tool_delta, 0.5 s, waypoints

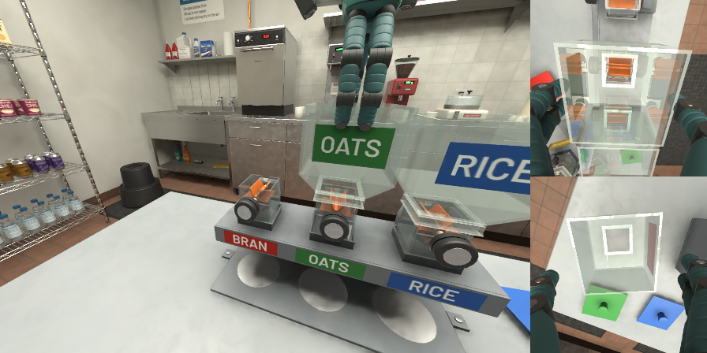R 627 169 -16, 0 100 0, -98 0 -22, 126, tips 0 -75 146, 12 74 147, -12 74 147. L 113 16 262, -1 100 1, 34 0 94, 105, tips 0 63 146, 12 -59 147, -12 -59 147. Base. Head 0 23. Camera 340, 0 39 92, 100 0 0

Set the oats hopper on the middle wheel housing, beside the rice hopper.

R500500500t500501500i500500500m500500500 L500501510500500500485t500483502i500515501m500514501
